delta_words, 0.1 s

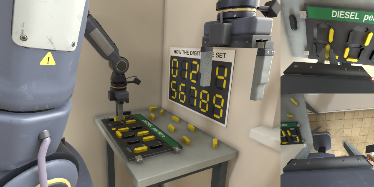R 170 82 382, 0 100 0, 44 0 -90, 110. L -90 312 828, -1 100 6, 42 6 -91, 13. Base. Camera 360, 0 25 97, 100 0 0

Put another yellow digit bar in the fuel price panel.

R right 0 tipaway 0 L left 5 down 8 near 10 tipnear 1 close 13 B500500500
